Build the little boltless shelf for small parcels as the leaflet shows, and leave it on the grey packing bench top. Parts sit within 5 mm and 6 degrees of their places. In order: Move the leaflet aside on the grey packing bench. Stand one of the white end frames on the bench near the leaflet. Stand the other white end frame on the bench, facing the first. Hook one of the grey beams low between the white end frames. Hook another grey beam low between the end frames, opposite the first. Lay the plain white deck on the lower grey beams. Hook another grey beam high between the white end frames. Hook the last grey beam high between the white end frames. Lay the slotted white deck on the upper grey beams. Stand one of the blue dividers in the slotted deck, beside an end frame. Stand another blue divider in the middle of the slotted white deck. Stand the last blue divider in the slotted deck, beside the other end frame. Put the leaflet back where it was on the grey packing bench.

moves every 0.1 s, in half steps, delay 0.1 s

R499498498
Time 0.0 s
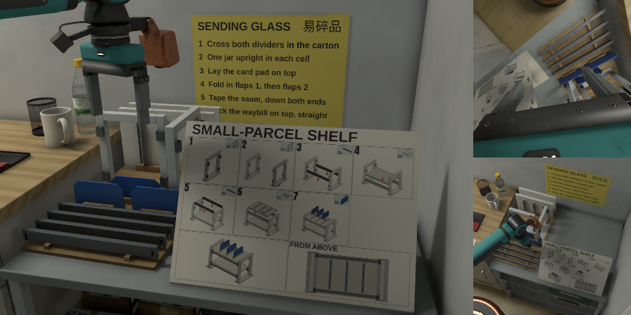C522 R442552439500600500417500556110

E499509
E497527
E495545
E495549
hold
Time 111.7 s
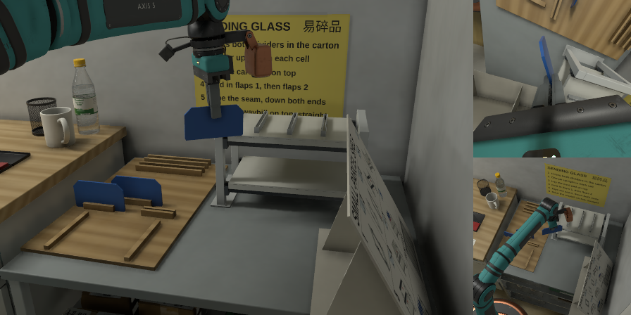C522 R486561477506600500462502592003

R646458547499434502500
R647476554499434502500
R647490558499432502500
R648498561501432501500
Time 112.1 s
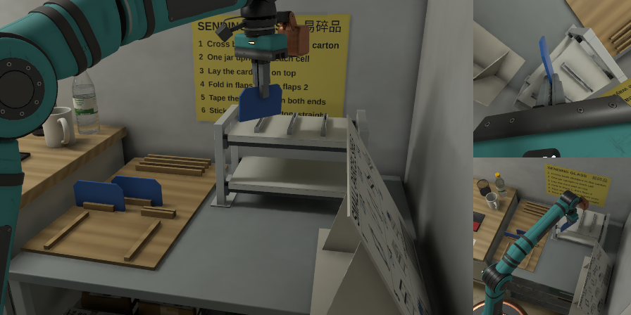C522 R512554486504600501429502570003

R646502560501434502500
R636508558501440502500
R619516552498446501500
R585526538500460500500
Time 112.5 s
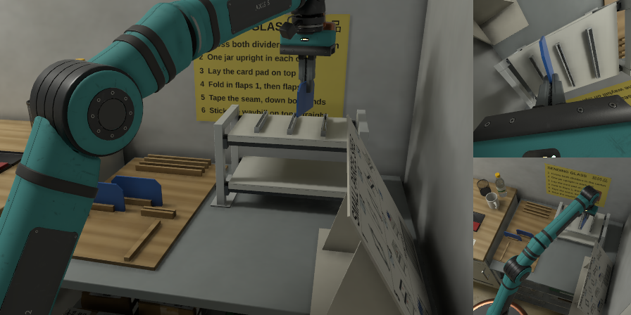C522 R539555497501600503406500534003

R553528524500474500500
R522520510
hold
hold
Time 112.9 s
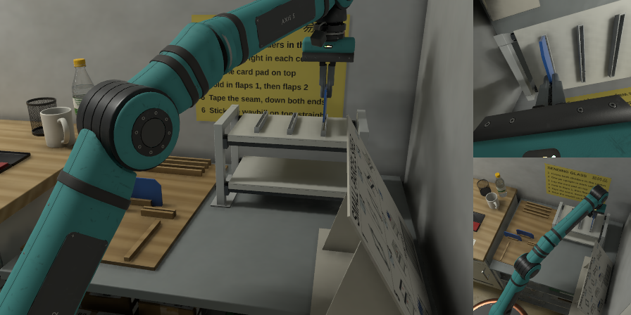C522 R546559500501600503403500523003

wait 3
R498498499
R496498499
hold
hold
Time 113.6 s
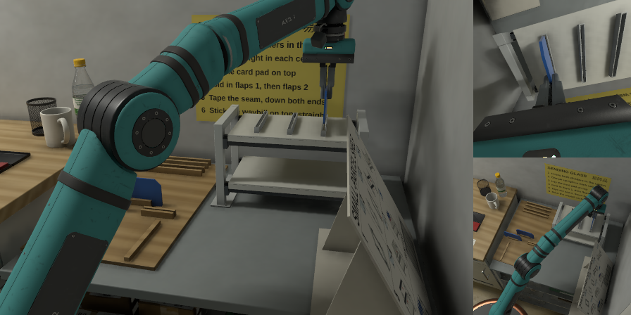C522 R546559500501600503403500523003

hold
R498502499
R500506498
R500514500
R500516500
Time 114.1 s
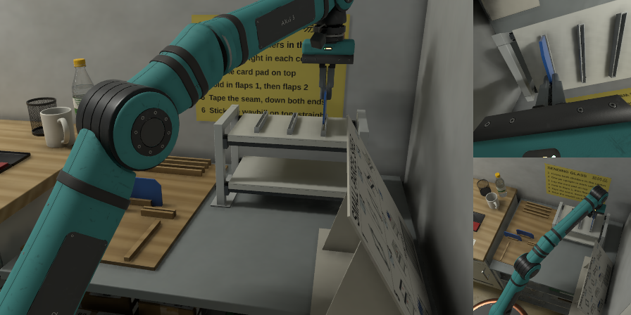C522 R546560500501600503403500523003

R499516502502500500500
R498510500506500499500
R498508499510500498500
R497510495514500497500
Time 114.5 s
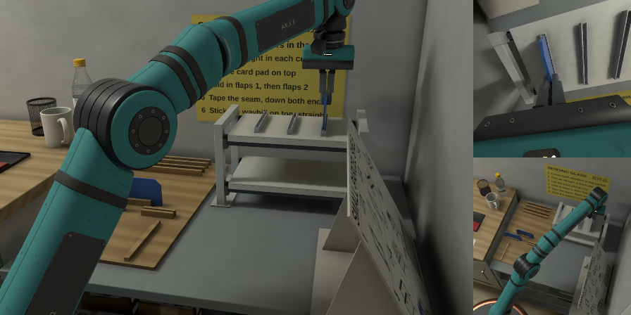C522 R547563501501600504403500523003

R497510495
R497510495
hold
R498502499500500500523
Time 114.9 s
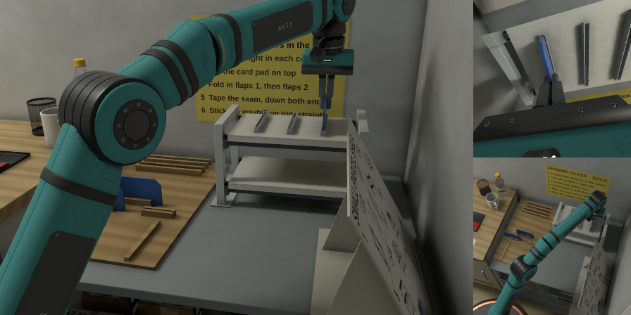C522 R546565500502599510403500523003

hold
hold
hold
hold
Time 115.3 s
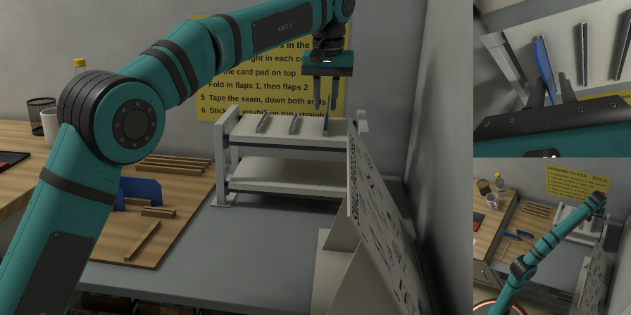C522 R546566500502599510403500523026

hold
hold
hold
hold
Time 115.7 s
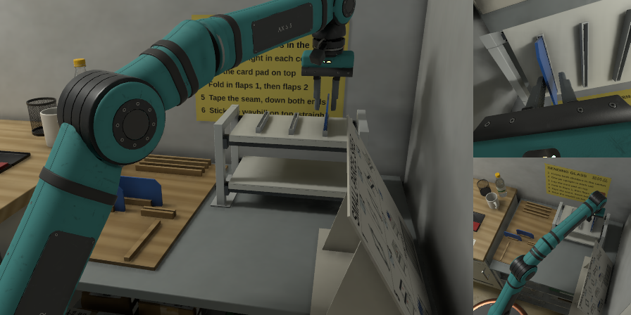C522 R546566500502599510403500523026

hold
R491464498500502500500
R477434497500508500500
R433424493500526500500
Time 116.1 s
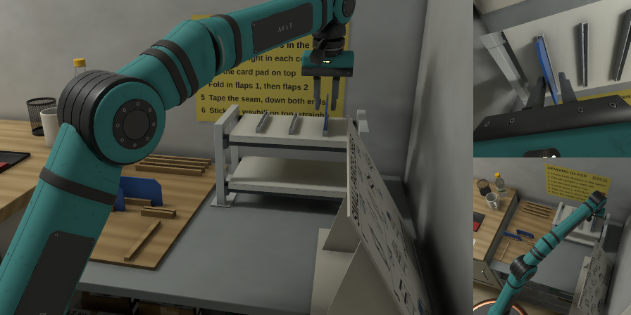C522 R546563500502600510403500523026

R387444491498546500500
R349464487498560501500
R338476488498564501500
R340492487498564501500
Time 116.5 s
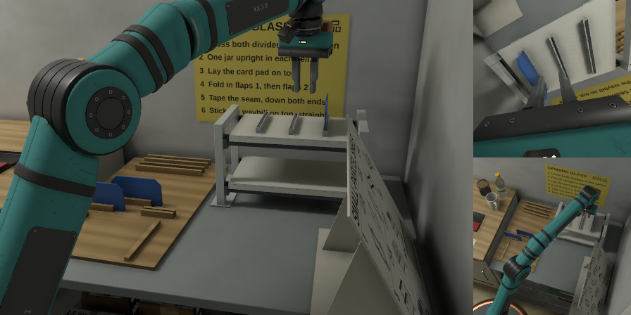C522 R530554499504600508410500544026

R342504488498564501500
R343520489498564501500
R345532486500564500500
R349548487500562500500
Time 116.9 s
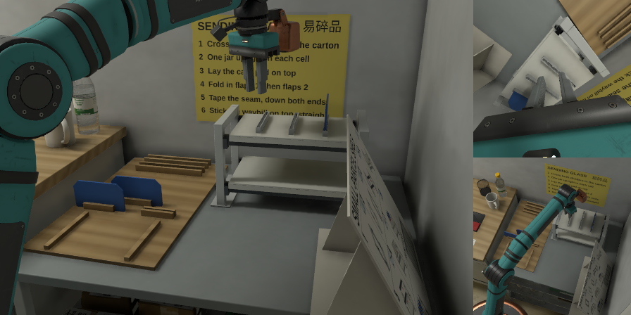C522 R499555497506600505438500578026

R353558485500560500500
R356566488500558500500
R360572488503556499500
R360574487503556499500
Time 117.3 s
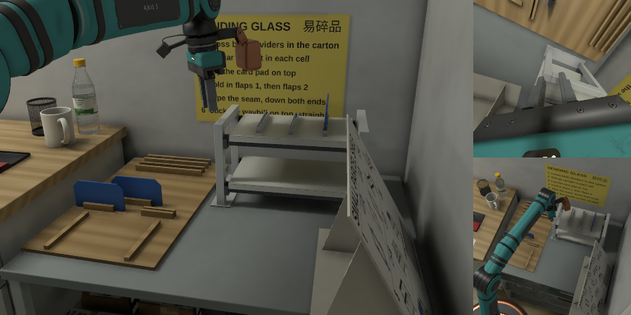C522 R477565495508600502466501594026

R360576487502556499500
R362578487500556500500
R369584488500554500500
R388588489500546500500
